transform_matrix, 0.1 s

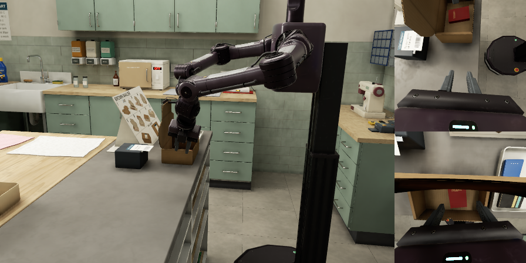R 516 14 100, 2 0 -100, 12 -99 0, 77. L 472 296 119, 18 -47 -87, -98 0 -20, 30. Base. Camera 254 1525 517, 13 -96 -26, -99 -13 2
right matrix: 0.992 0.121 0.024 0.516 0.121 -0.993 0.001 0.014 0.024 0.002 -1.000 0.100; gripper: 0.077
left matrix: -0.091 -0.980 0.178 0.472 -0.884 -0.003 -0.468 0.296 0.459 -0.200 -0.866 0.119; gripper: 0.030
base: 0.000 0.000 0.000

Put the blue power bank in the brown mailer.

right matrix: 0.990 0.095 0.109 0.515 0.095 -0.995 0.005 -0.034 0.109 0.006 -0.994 0.118; gripper: 0.071
left matrix: -0.091 -0.980 0.178 0.472 -0.884 -0.003 -0.467 0.296 0.458 -0.200 -0.866 0.119
